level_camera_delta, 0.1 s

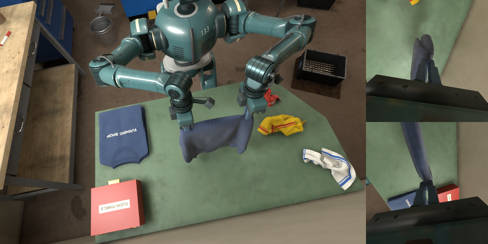R -38 635 245, 4 98 -21, 18 -21 -96, 7. L 185 635 285, 5 98 -20, 18 -21 -96, 7. Base. Camera 1843, -7 92 38, 100 8 0

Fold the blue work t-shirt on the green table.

R500499500500500500499 L500499500500500500499
